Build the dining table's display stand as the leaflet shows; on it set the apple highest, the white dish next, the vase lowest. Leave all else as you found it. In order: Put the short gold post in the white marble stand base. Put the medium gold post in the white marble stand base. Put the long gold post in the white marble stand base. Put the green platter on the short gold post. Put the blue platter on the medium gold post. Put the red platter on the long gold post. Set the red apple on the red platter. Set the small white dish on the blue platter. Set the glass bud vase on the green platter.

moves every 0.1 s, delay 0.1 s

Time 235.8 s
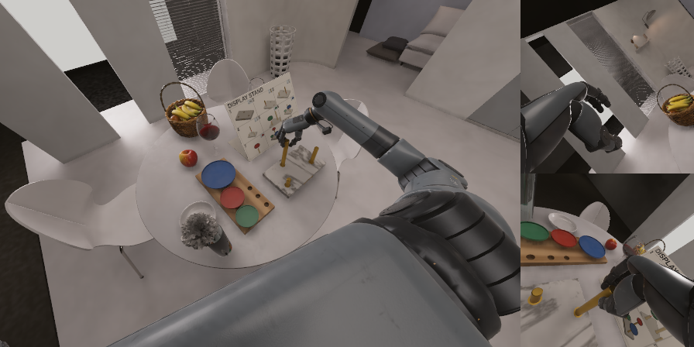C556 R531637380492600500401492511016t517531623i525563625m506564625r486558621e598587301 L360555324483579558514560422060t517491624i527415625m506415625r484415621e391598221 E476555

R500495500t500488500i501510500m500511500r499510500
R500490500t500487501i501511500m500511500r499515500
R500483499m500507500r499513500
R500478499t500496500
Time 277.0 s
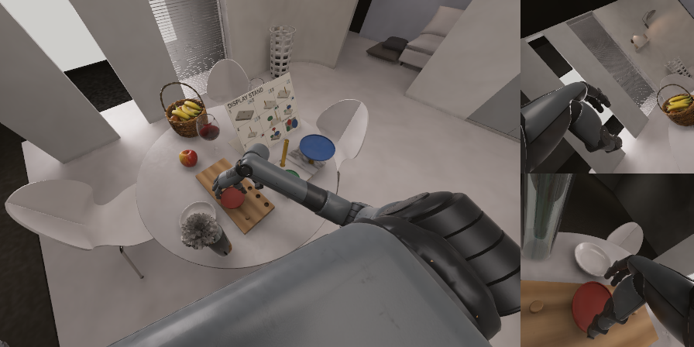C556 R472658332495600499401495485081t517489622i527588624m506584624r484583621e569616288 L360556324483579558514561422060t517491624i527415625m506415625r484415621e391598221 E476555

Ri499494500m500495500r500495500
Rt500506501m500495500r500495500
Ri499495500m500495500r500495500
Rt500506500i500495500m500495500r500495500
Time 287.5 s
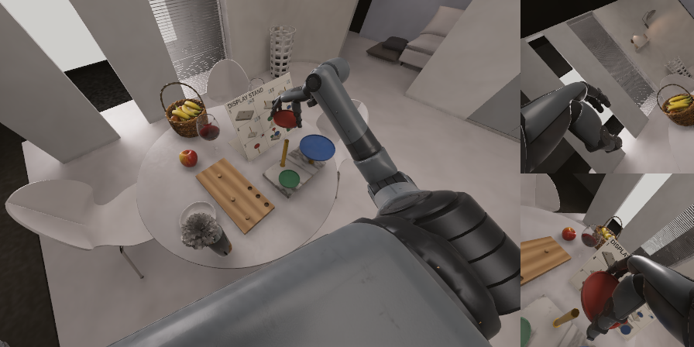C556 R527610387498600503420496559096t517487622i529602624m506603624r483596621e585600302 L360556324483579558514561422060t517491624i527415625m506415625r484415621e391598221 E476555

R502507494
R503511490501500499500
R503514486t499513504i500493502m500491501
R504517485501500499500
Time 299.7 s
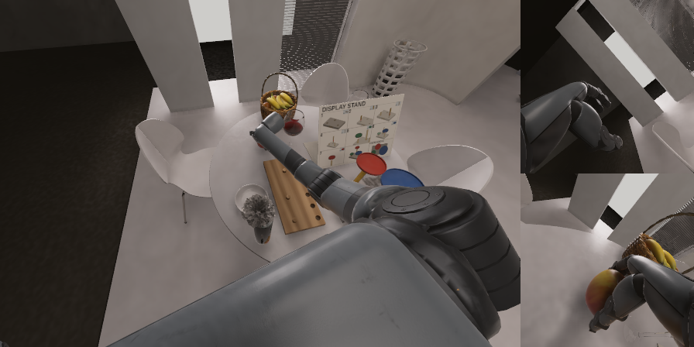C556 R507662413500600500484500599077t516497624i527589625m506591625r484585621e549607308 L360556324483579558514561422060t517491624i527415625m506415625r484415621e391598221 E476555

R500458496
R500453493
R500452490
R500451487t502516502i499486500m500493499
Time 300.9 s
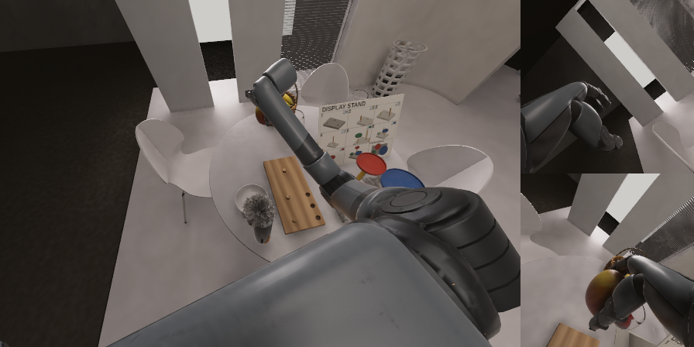C556 R507609394500600501484499599076t517497624i527589625m506591625r484585621e557607308 L360556324483579558514561422060t517491624i527415625m506415625r484415621e391598221 E476555

R500495497
hold
Rt501514502
hold
hold
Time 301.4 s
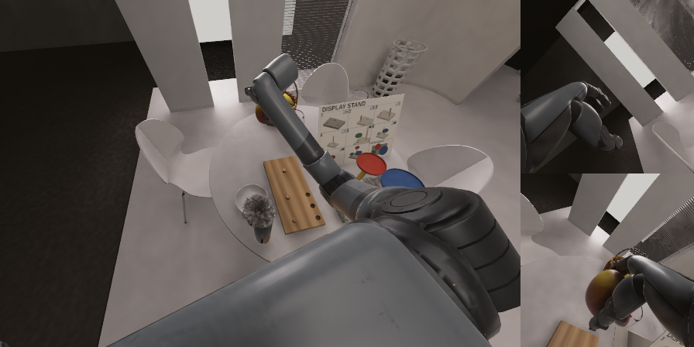C556 R507608393500600500484500599076t517497624i527588625m506591625r484585621e556607308 L360556324483579558514561422060t517491624i527415625m506415625r484415621e391598221 E476555

B500500497
B500500489
B500500477
L502499501 B500500465
R502499500 B500500454
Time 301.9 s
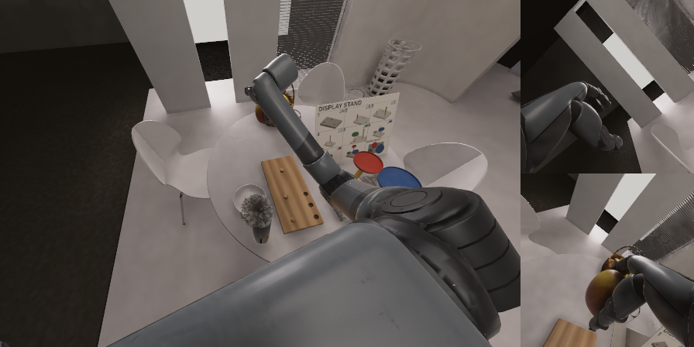C556 R507608393500600500484500599076t517497624i527588625m506591625r484585621e558607307 L360556324483579558514561422060t517491624i527415625m506415625r484415621e392598223 E476555

R503499500 B500500445
B500500437
L501500500 B500500432
B500500427
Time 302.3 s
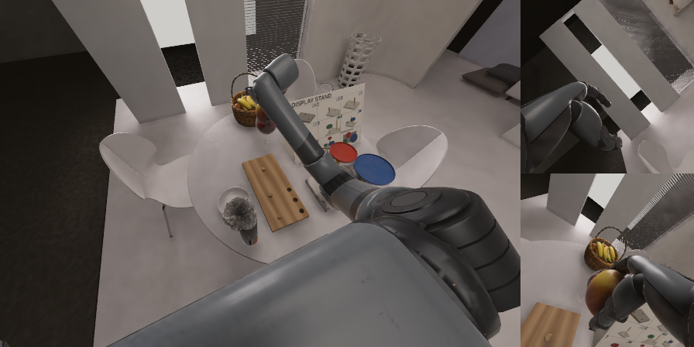C556 R508608393500600500484500599076t517497624i527588625m506591625r484585621e559607306 L360555324483579558514561422060t517491624i527415625m506415625r484415621e391598224 E476555

R501499500 L501499500 B500500424
Rt500514502i499487500 L501499500 B500500421
B500500421
B500500423
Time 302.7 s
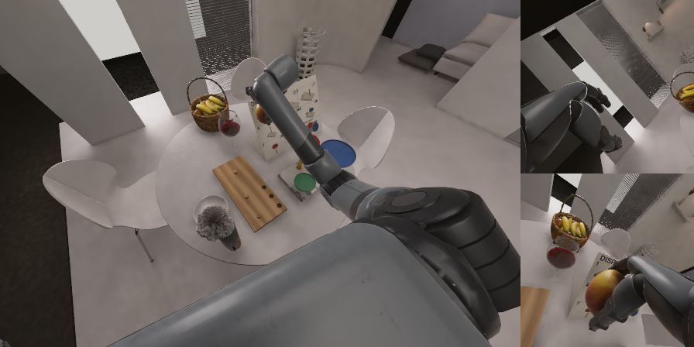C556 R508608393500600500484500599076t517497624i527588625m506591625r484585621e559607306 L360556325483579558514561422060t517491624i527415625m506415625r484415621e391598224 E476555

B500500427
B500500434
B500500442
B500500450
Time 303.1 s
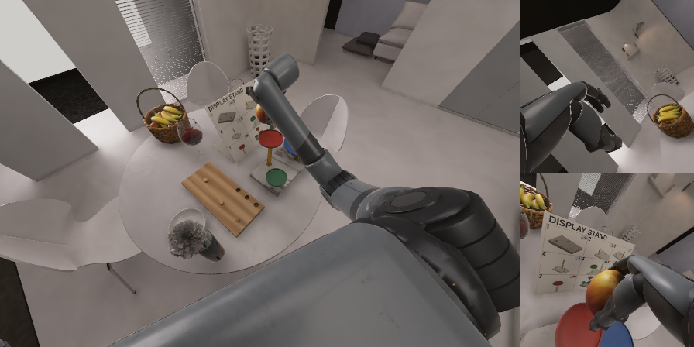C556 R508608393500600500484500599076t516497624i527588625m506591625r484585621e558607306 L360555325483579558514560422060t517491624i527415625m506415625r484415621e391598223 E476555

L499500498 B500500459
R498498499 B500500470
L499500498 B500500482
R498499499 L498500498
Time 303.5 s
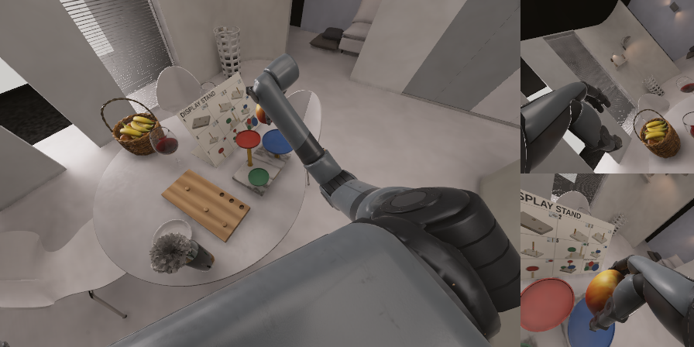C556 R507608393500600500484500599076t516497624i527588625m506591625r484585621e556607307 L360555325482579558514561422060t517491624i527415625m506415625r484415621e391598221 E476555

R498499499 L498500497
hold
hold
hold
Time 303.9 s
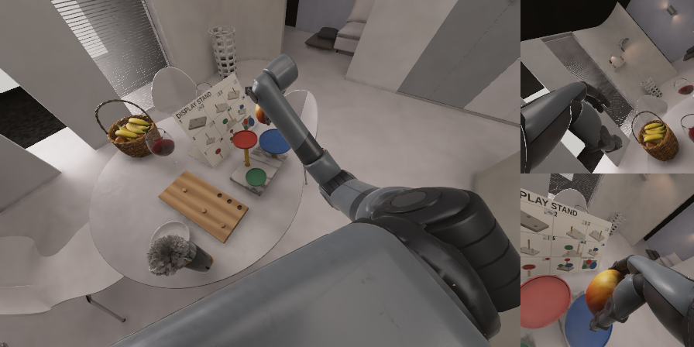C556 R507608393500600500484500599076t516497624i527588625m506591625r484585621e556607308 L360556324483579558514561422060t517491624i527415625m506415625r484415621e392598221 E476555

hold
R499499499500497500500
R496499497500494500500
R493499495500490500500
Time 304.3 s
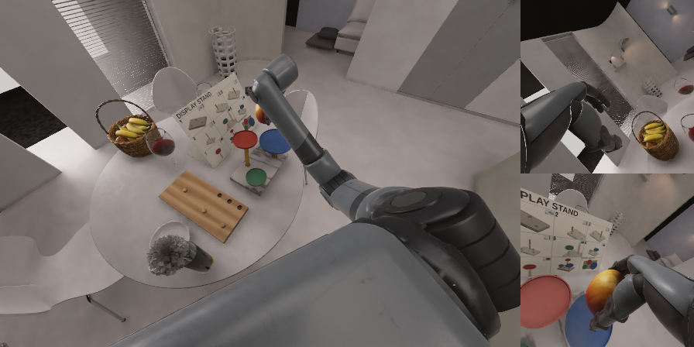C556 R507608393500600500481500598076t516497624i527588625m506591625r484585621e557607308 L360556324483579558514561422060t517491624i527415625m506415625r484415621e391598221 E476555

R490500493500485500500
R488501492500482500500
R486501491500482500500
R485500490500482500500
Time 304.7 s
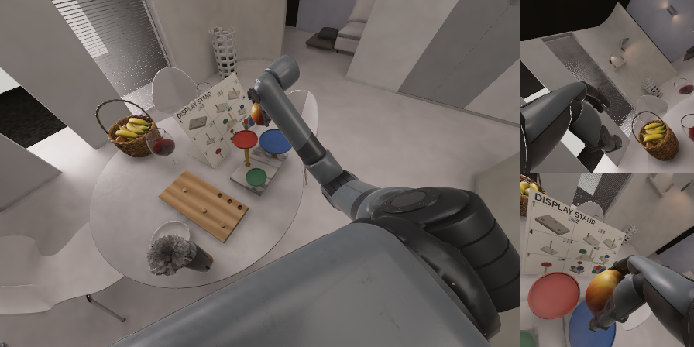C556 R502608390500600500460500591076t516497624i527588625m506591625r484585621e558607307 L360556324483579558514561422060t517491624i527415625m506415625r484415621e391598221 E476555

R484500490500481500500
R484500490500481500500
R484500490500482500500
R485500491500482500500
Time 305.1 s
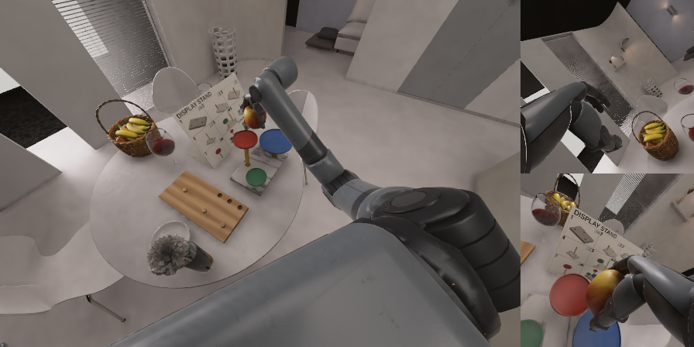C556 R495609386501600500436500576076t516497624i527588625m506591625r484585621e558606308 L360556324483579558514561422060t517491624i527415625m506415625r484415621e391598221 E476555

R486500491500481501500
R488500492500481501500
R489500493500482500500
R491499495500483500500
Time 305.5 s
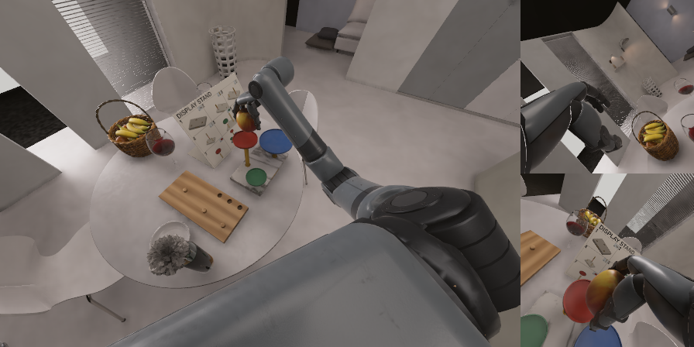C556 R489610382500600500417500555076t516497624i527588625m506591625r484585621e558604310 L360556324483579558514561422060t517491624i527415625m506415625r484415621e391598221 E476555

R494499496500485500500t502514502i499487500m499493500
R497499498500489500500
R499500499500493500500
hold
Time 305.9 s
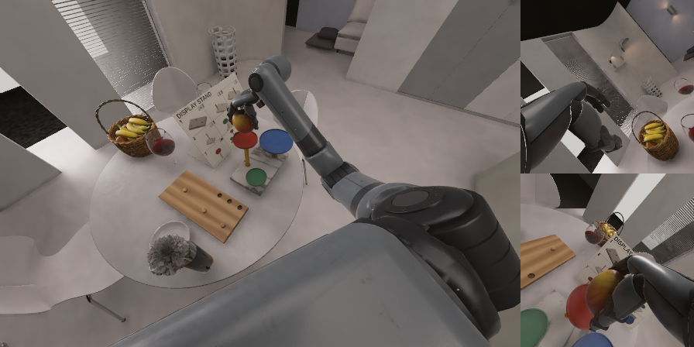C556 R487610381500600500407500538076t517497624i527588625m506590625r484585621e557603312 L360556324483579558514561422060t517491624i527415625m506415625r484415621e391598221 E476555

hold
hold
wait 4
R500502499
R500506499
